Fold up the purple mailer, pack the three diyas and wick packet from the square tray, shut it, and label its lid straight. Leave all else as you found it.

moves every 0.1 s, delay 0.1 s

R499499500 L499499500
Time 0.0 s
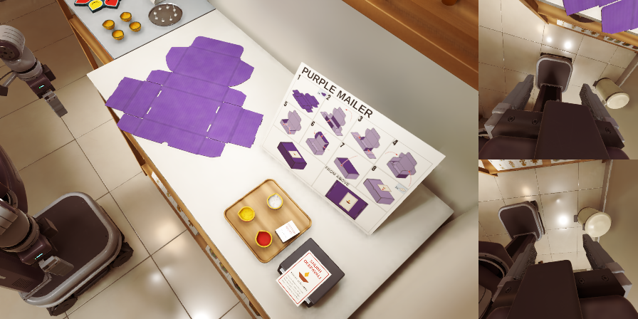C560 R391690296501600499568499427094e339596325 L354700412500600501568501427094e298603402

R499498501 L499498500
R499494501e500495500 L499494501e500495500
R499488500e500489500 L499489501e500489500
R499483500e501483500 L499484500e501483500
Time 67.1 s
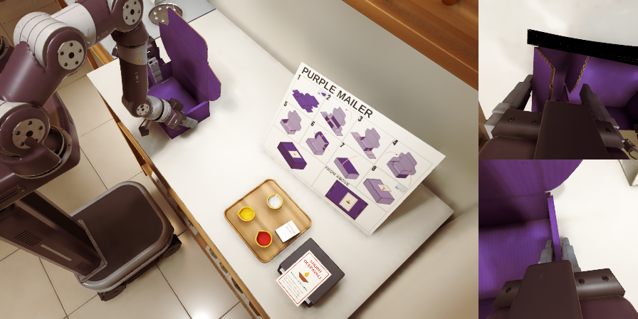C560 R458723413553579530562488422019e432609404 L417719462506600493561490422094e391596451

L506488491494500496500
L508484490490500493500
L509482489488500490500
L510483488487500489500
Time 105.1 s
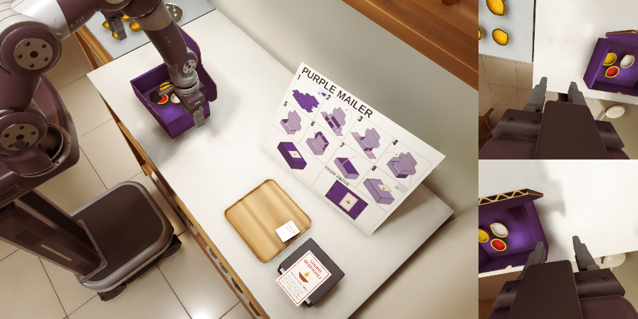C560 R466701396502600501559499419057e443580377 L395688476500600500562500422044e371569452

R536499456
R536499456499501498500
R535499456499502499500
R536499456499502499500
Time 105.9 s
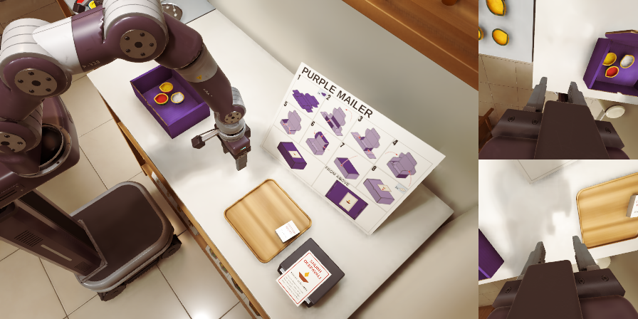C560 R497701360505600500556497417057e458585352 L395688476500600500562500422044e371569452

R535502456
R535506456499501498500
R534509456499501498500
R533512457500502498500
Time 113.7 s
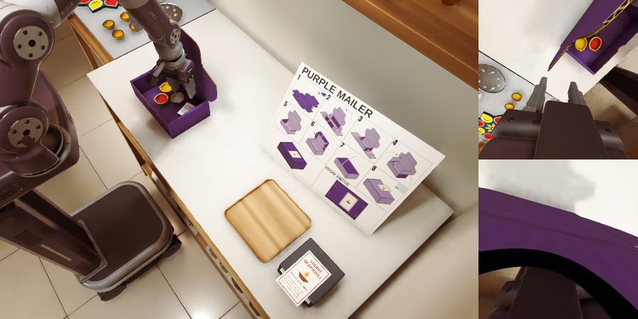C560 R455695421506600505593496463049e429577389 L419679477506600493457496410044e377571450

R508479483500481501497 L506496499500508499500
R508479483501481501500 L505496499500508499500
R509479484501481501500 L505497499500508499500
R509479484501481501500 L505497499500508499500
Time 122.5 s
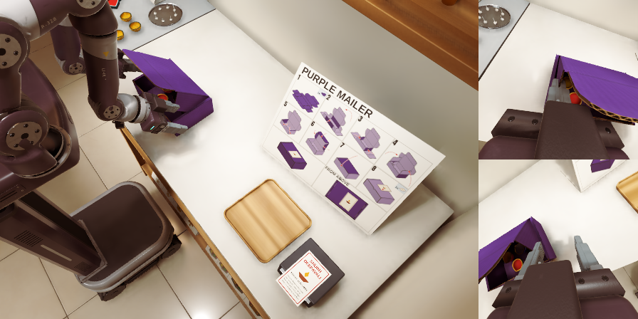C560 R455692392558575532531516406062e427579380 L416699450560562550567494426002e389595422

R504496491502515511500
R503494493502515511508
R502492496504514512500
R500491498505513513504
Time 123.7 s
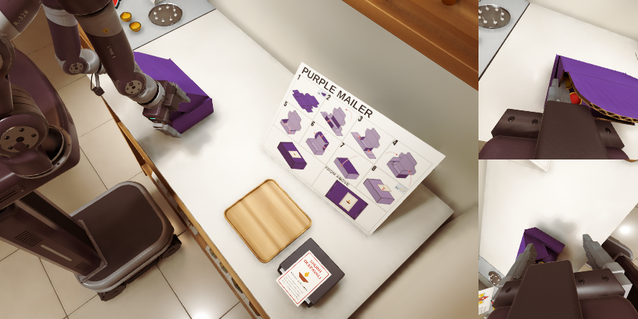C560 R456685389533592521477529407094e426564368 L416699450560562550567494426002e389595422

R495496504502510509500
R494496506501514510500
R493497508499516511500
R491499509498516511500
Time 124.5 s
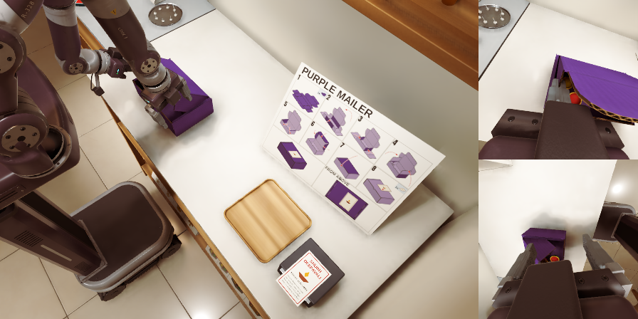C560 R451684395512599511435516426094e427562373 L416699450560562550567494426002e389595422

R494499506499510504500
hold
hold
hold
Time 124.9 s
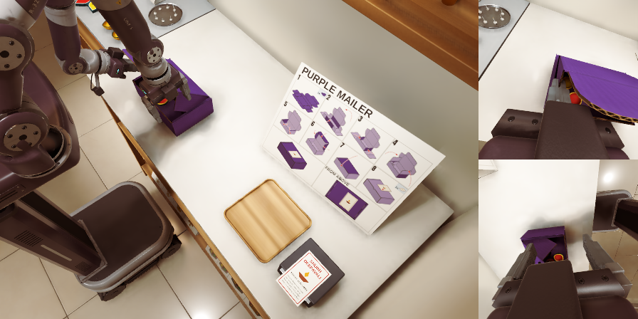C560 R450684397508599508426511433094e426562375 L416699450561562550567494426002e389595422

R492500516500501501500
R484500533499503502500
R477501541500502502500
R473501540
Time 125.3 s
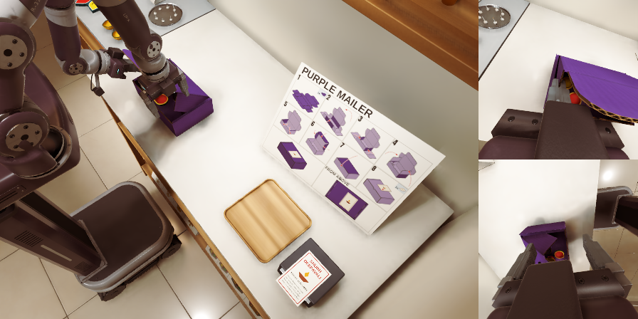C560 R446685405507600507424510435094e423564381 L416699450560562550567494426002e389594422

R471501537501500501500
R471502533501500501500 L499499500500500499520
R482505521 L500499500501500500500
R493507508501500501500 L500499500502500501512
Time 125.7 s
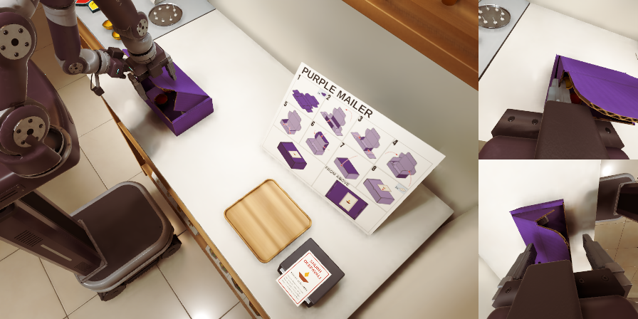C560 R435686420506600508424509435094e416567389 L415699451561562550567494426022e389595422

R499506501 L494493495503501502500
L485487493503503502504
L476487507502503502500
L471492524500501503497
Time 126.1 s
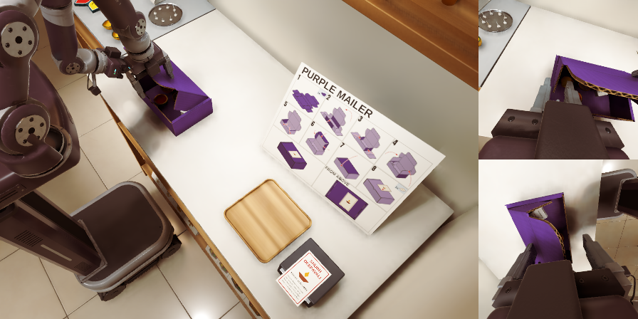C560 R434688421505600508424509435094e417568390 L412696449560562551565499424030e387591423

L470497533494496502500
L473500533488491501500
L475501532486488501500
R498500498 L477501530486487502494
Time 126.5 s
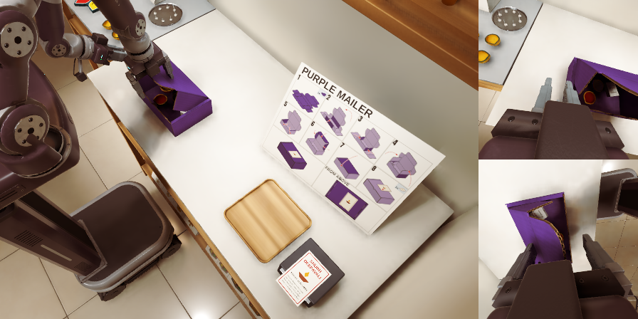C560 R434688421505600508424509436094e417568390 L400695462555569548571492430027e377586442

R495504495 L485500528485487502500
R492510492 L497500525485487502500
R490515491 L513499522485487502500
R490517491 L525499519485487502495
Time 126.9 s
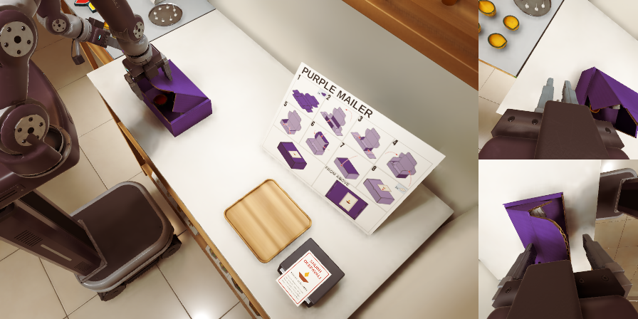C560 R432690419505599509424510435094e417570391 L396696474545580541583480448021e371579451

R491518491 L532498517486487502500
R491520491 L535497517486487502497
R492521492 L535497517487487502500
R493522493 L534498516487486503497
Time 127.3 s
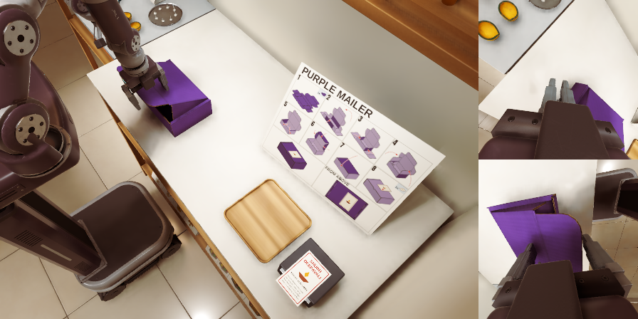C560 R428699416505600509424509435094e417575394 L410696482536588531592474470013e375578452

R495520495 L532499510488486503500
R496516496 L532500502488487502500
R497512497 L531502490489487502500
R498509497 L529503480490487502500
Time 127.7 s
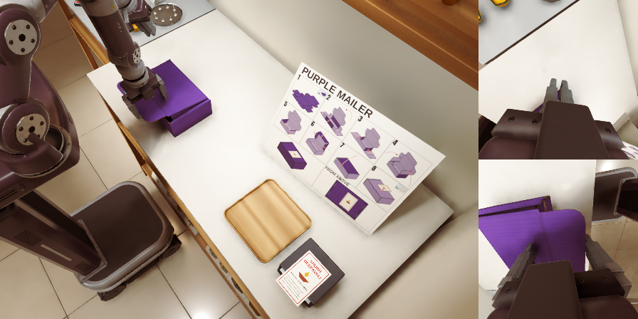C560 R427706415504600509424509435094e417582395 L423696486527594521596474494009e382581453

L528503473490486501500
R499502498500500500500 L528504471489486501503
L528504471489487500503
L528505471489487499495
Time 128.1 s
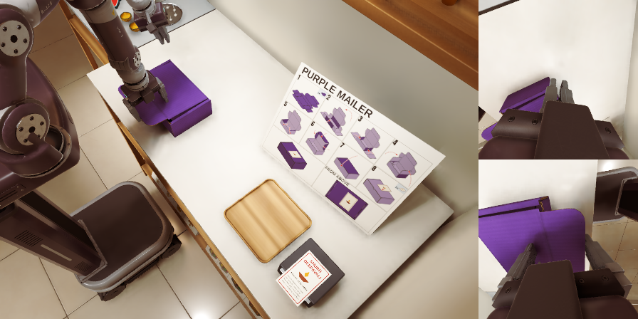C560 R427708415505599509424510435094e416584394 L435698476521597511596478517012e390585448

L528505471488487498500
L528504471488487498500
L528504471488487498500
L528504471488487498495
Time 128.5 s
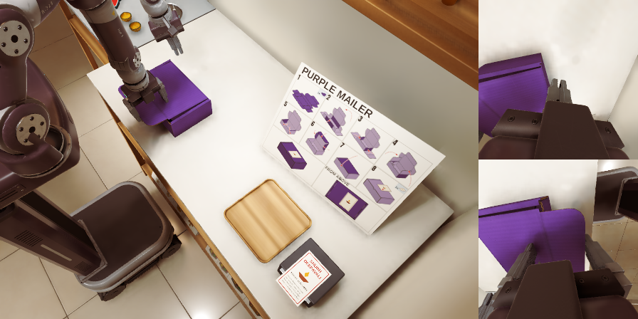C560 R427708415505599509424510435094e416583394 L447701465521598499590481539004e396591445

L527505472488486497500
L527505472489486497500
L528505472490486497500
L526504474491486497500
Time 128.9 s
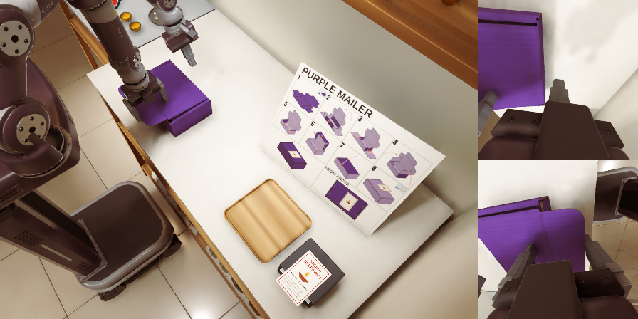C560 R427708415505599509424510435094e416583394 L459703453524596488580487559000e401598441

L516502483494490497500
L506500494
hold
hold
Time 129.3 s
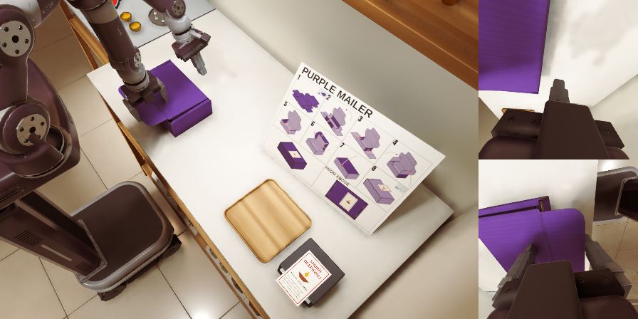C560 R427708415505599509424510435094e416583394 L465704448529595485572489568000e402600440

hold
hold
L497508497494502499500
L495516495487504497500
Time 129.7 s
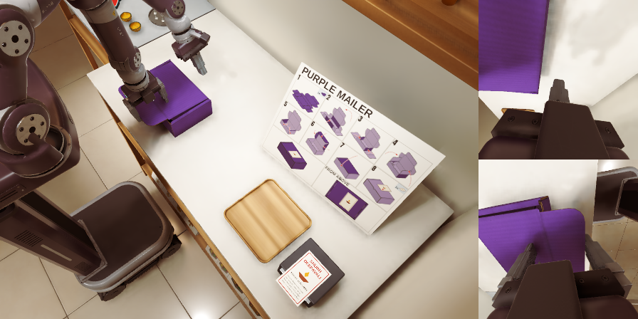C560 R427708415505599509424510435094e416584394 L465705448529594484572489568000e402601441

L494520494484505496500
R499499499 L493519494485505495500
R500495502496501502500 L492518493490503497500
R500493503495501503500 L492515493
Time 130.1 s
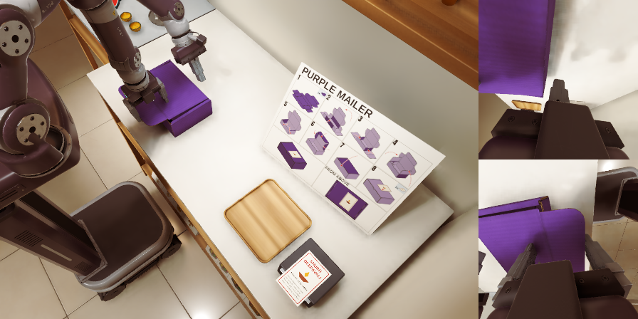C560 R427708415505600508424509435094e417583395 L462713445532588463576499564000e401612447

R499499502501500500500 L493509495499500499500
R500505500509500495500 L494503496
R501507500514499493500 L495501496
R502506501515499492500 L495500495
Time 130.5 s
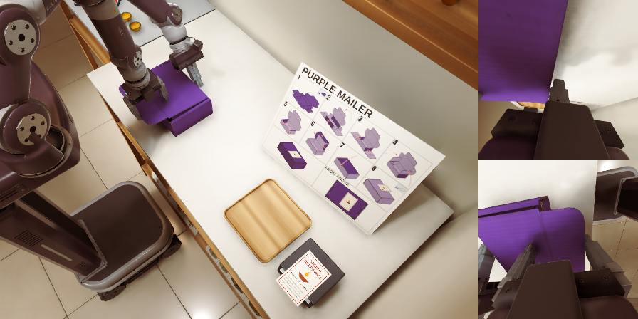C560 R427708415507599513424514436094e417583395 L460716444533586462577500564000e401613447

R501503503513499493500
R502499503511499494500
R503498504511499494500 L497501497
R503498504511499494500
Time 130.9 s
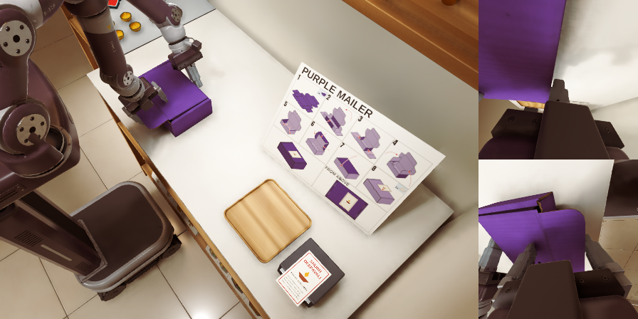C560 R427709415515594530427531439094e416586394 L460716443533586462577499564000e401613447

R505495506514498492500
R508491508516498490500
R511489512514498490500
R515487515510499493500
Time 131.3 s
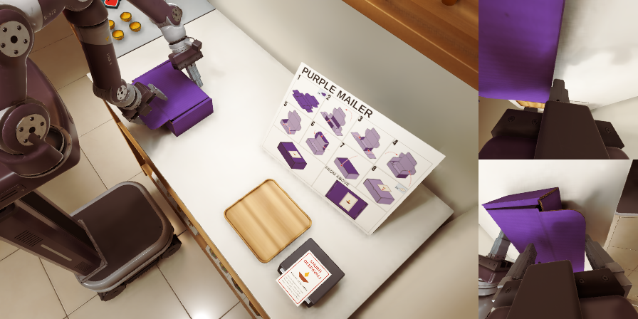C560 R429708416523586546433548443094e417589393 L461716444533586462577499564000e401612447

R518486518504501496500
R522485522499502499500
R521488521496503501500
R514493513494503503500
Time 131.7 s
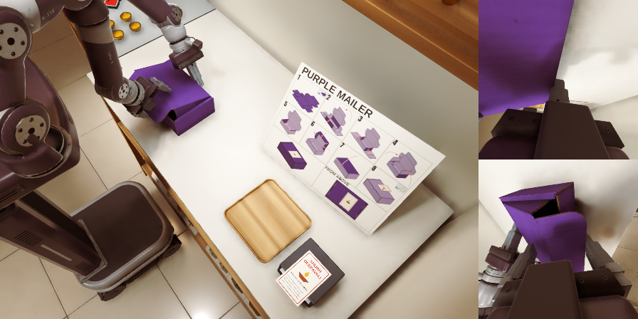C560 R435703421524585547434550444094e418584391 L461716443533587463576499565000e401612446

R511494511493503504500 L496503497499501501500
R508494509493502504500
R499489501495501504500
R489484493497501503500
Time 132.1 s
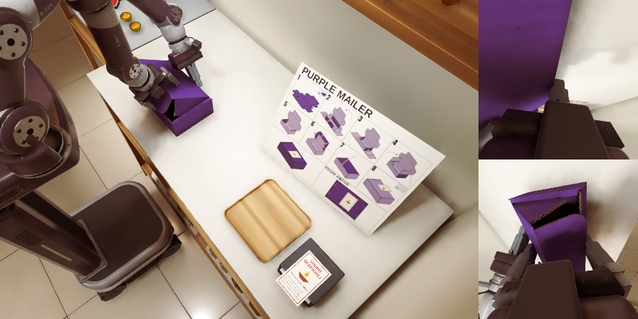C560 R438700424521591537430540441094e418579390 L460716443532587462577499564000e401612446

R487485491495501504500
R490488493492501505500
R493490495491502506500
R492490495490502507500
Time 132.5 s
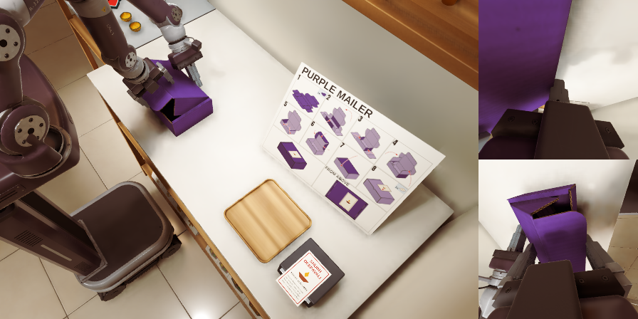C560 R434695421516595528427530438094e415573388 L460716443532587462577500564000e401612446

R488486492488501508500
R486481489486501508500
R490477492488501506500
R498476498491500504482
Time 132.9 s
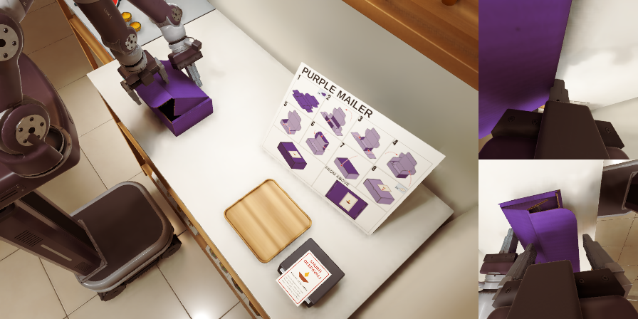C560 R429689417506599511424512436094e413567386 L460716443532587462577500564000e401612446

R505481504495500503500
R507487506
R505493504
hold
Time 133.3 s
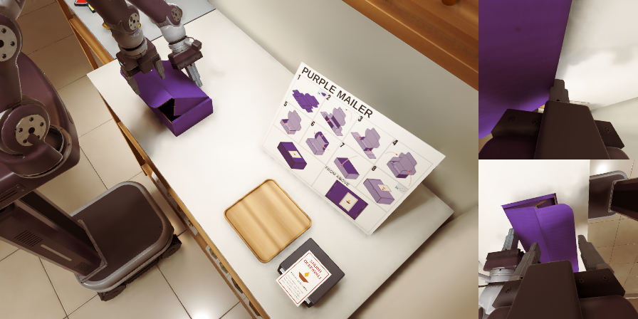C560 R431682419503600506423505436076e413565384 L460716443532587462577500564000e401612446

hold
hold
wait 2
R502513501495500502484 L499503500
R504525503492499504500 L500503501500499500500
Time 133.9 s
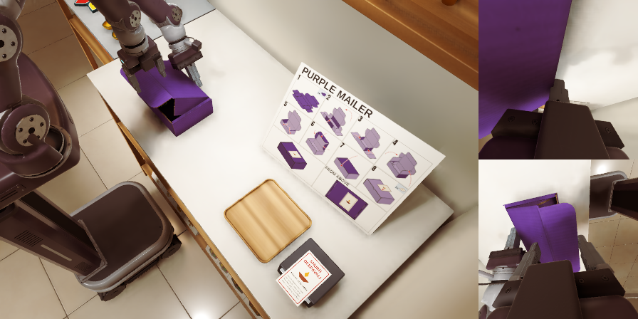C560 R432682419502600505423505436076e414567386 L460716443532587462577500564000e401612447

R504522503498499501500
R502510502507500496500
R500504500512500493500
R500503499513500493500
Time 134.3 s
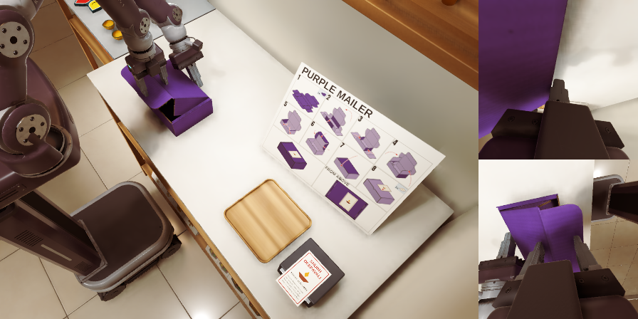C560 R433690421503600505424506435060e416571388 L461716444532587462576500565000e401613447

R500503500512499494500
R501504501511499494500
R502504501510499494500
R502504501510499493500 L498501498
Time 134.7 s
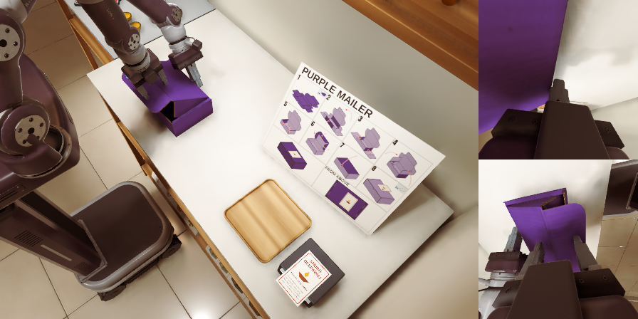C560 R433692421511597522426523437060e415571386 L460716444532587462576500565000e401613447

R504506502511499493500
R506507504512498492500
R507508505509499494500
R508508506
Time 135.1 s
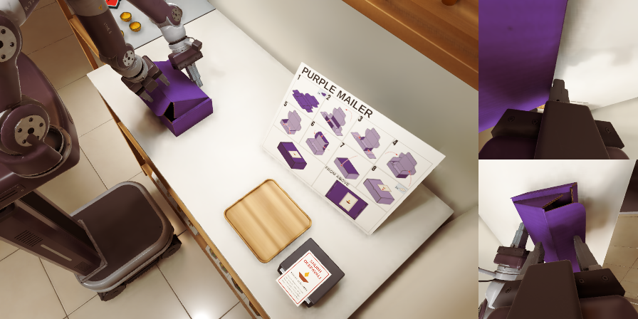C560 R435694422520591537430540441061e416575387 L460716444533587462576500565000e401613447

R510509509499500500500
R511509510496500502500
R506511505498500500500 L499502499
R499513499503500497500 L500502500
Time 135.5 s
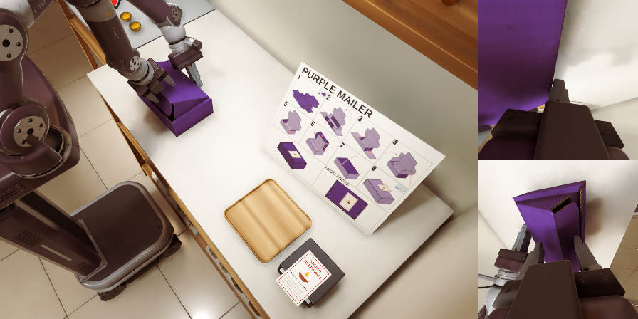C560 R439698425519592535429537440061e418579390 L460716444532587462576500565000e401613447

R494515496508499495500 L501501501
R493513494509498495514 L502501501
R492508493501499500500 L501501501
R492503493492501506514 L500500501
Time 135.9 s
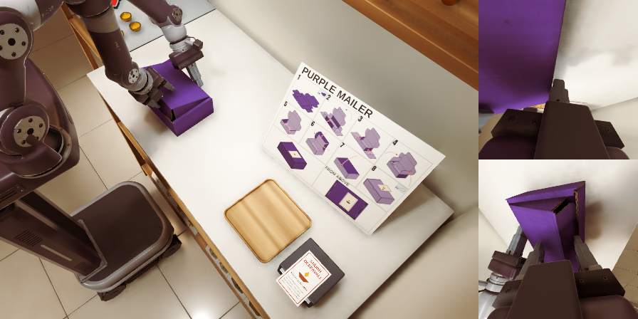C560 R436704423523587543433546443075e419585391 L461716444532587462576500565000e401613447

R492501494490502507500 L503495502
R494501496492502505500 L504488505
R495505496493501504500 L501475508
R495511496493500504500 L495464511
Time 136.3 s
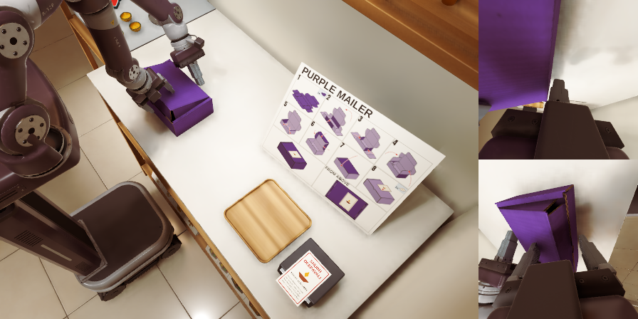C560 R434705421517593531428534440080e418583392 L462713446532587462576500565000e400610448

R496514496496500503500 L488459515
R497514497 L484461517
R498513498 L488474512
R498511499 L495490505
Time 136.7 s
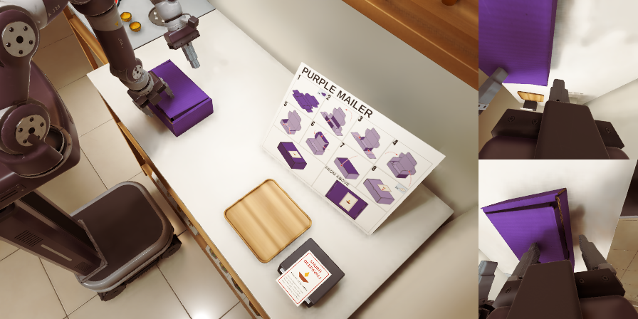C560 R433710420514595527427528438080e419588395 L458697452533586462576499565000e395597450

R499508499
R499505499
R499504499
R499503499499500501500 L499499499
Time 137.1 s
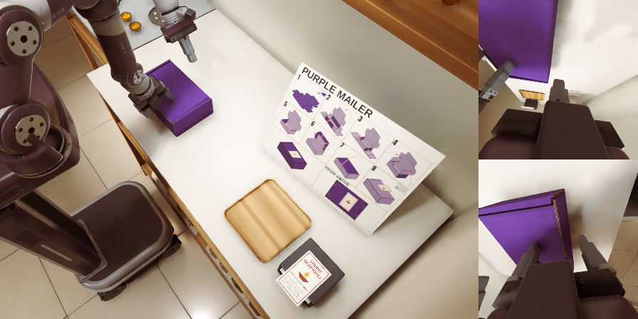C560 R433713420515595527427529438080e419589396 L457697453533587462576500565000e395597450

R499503499
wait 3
L500499499
L501499499
hold
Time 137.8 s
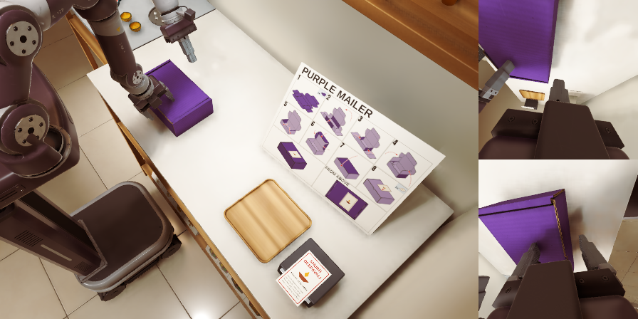C560 R433713420515595527427529438080e419589396 L457697453532587462576500565000e395597450

hold
hold
R498489498500500501497 L481498510505503503500
R497475498501500500500 L463496520510506506500
